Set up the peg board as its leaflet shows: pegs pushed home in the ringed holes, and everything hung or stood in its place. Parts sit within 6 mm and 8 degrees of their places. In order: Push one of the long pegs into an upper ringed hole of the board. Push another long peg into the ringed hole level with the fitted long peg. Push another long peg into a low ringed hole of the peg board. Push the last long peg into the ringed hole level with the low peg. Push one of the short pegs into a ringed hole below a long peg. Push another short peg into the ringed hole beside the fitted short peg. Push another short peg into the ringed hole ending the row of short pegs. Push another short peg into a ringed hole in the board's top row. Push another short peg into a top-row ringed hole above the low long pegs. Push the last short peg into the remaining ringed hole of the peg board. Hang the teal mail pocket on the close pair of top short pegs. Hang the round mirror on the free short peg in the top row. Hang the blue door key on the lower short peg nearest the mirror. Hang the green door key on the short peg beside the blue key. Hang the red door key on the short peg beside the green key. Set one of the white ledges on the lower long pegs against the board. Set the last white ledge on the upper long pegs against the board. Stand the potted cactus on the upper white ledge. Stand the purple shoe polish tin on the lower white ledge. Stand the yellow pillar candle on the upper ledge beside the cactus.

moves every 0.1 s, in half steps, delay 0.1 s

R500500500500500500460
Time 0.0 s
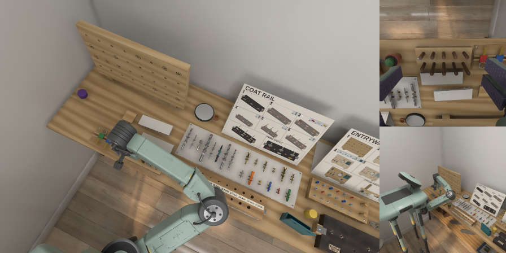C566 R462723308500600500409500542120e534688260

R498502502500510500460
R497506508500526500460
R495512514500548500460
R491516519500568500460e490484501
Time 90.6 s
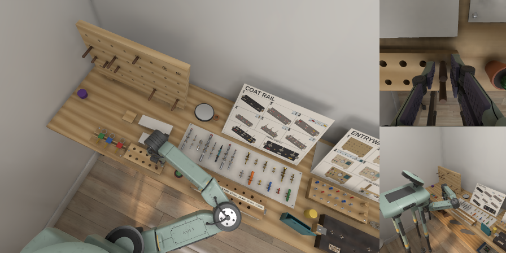C566 R485761316500600500591499460025e549708254

hold
hold
hold
hold
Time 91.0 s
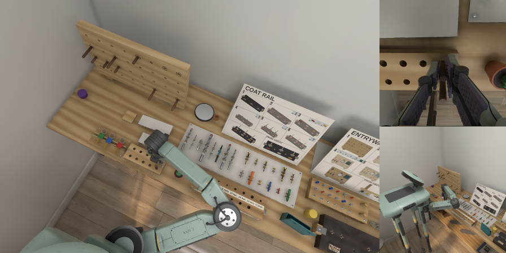C566 R485761316501600500591499460010e549708254

hold
hold
hold
hold
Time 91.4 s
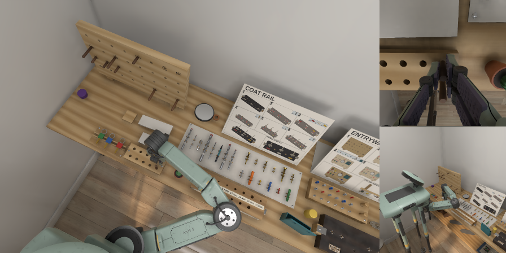C566 R485761316501600500591499460009e549708254

hold
R500480500
R500456502502500500500
R501430510506500498500
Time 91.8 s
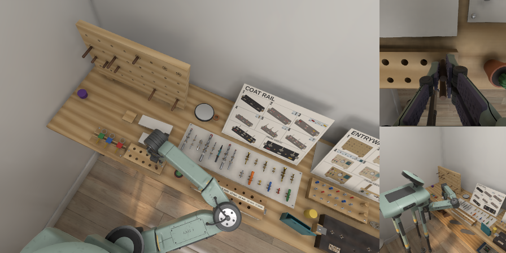C566 R485757317501600500591500460009e549706254

R499416520512500495500
R497422538523500490500e484460507
R497440550531500486500e487468509
R498450558535500484500
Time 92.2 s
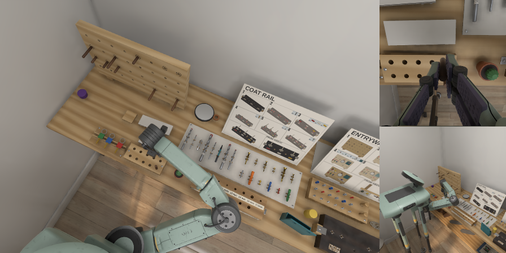C566 R484741324507599515591500459009e546698255

R496454560537500483500
R496458558539500485500
R498458558539500485500
R498456558537500483500e489486513
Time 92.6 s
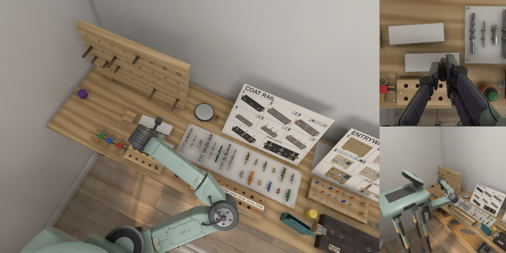C566 R484732336518590541591500459009e543691256

R496456560537500483500e492508529
R498456560537500483500e492506527
R498456558537500485500e491500521
R496454558539500483500e492510529
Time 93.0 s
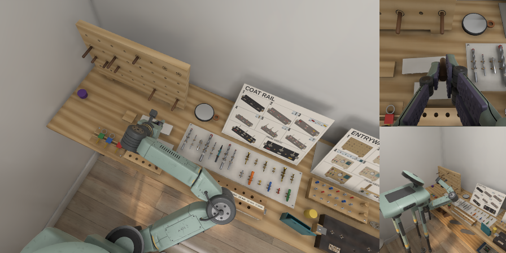C566 R483722349528573562591500459009e541692262

R496456556537500483500e492514531
R498458558537500483500
R498456558539500483500
R496454558539500483500e490514531
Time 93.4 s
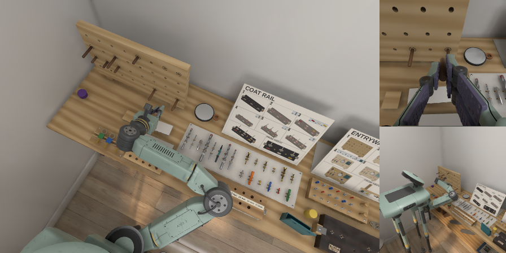C566 R483713361536550579591500459009e538692267

R496454558537500483500e492526537
R498456558537500485500
R498454556537500483500
R496456552535498484500
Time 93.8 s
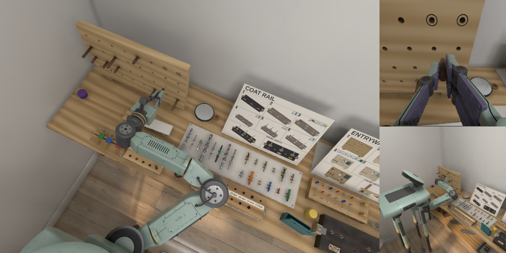C566 R482703373540524589591500459009e536695274

R497462548533498486500
R499468540527500488500
R498476530521500491500
R497486516
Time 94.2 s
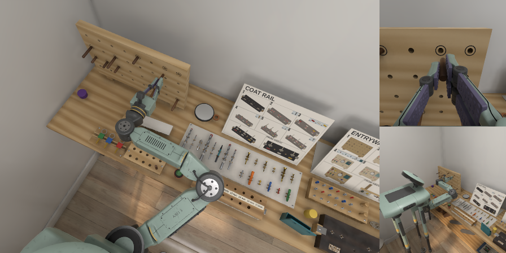C566 R481696382541502591591500459009e533694278

R500496506
hold
hold
R505500510502500500500
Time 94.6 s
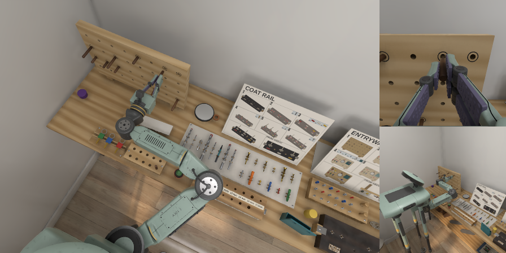C566 R482695383540500591591500460009e533695278

R509500519
R509502521
R507500520
R507500522e494496504
